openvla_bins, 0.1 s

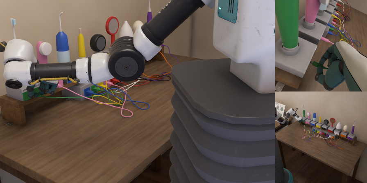R -328 18 1130, -23 82 52, 58 -31 75, 0, tips 18 34 107, 19 53 110, 7 45 62, -10 44 56, -22 42 50. Base. Camera 533, -1 -93 -38

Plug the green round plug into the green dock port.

128 128 128 128 128 128 0 128 130 126 129 127 126 128 128 128 128 128 128 128 128 128 128 128 128
